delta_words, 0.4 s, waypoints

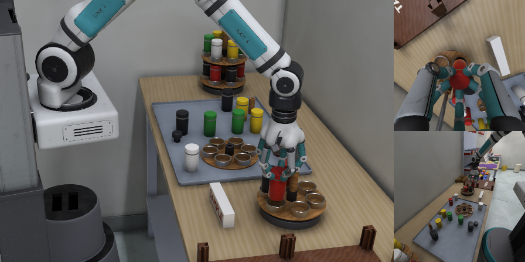R 228 720 1187, 3 100 3, -32 -2 95, 35, tips 0 -25 145, 24 -8 145, 15 21 145, -15 21 145, -24 -7 146. Base. Camera 873, 1 46 89, 100 -3 0

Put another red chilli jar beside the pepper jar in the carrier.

R down 4 away 2 tipaway 0 close 15t500512494i481506490m489485491r512485491l515507493 B500500500
